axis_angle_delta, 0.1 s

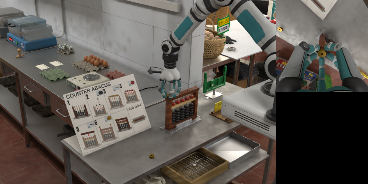R 619 61 207, 0 0 -100, -23 -97 0, 32, tips 0 -24 146, 23 -7 147, 14 19 146, -14 19 146, -23 -7 147. Base. Camera -635 1212 987, 73 -55 -41, -61 -79 0

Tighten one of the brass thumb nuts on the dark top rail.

position: 0.0 0.0 0.0; rotation: 0.01 0.00 1.00 26.5; gripper: 3.2; thumb: 0.0 0.0 0.0; index: 0.0 0.0 0.0; middle: 0.0 0.0 0.0; ring: 0.0 0.1 0.0; little: 0.0 0.0 0.0
base: 0.0 0.0 0.0
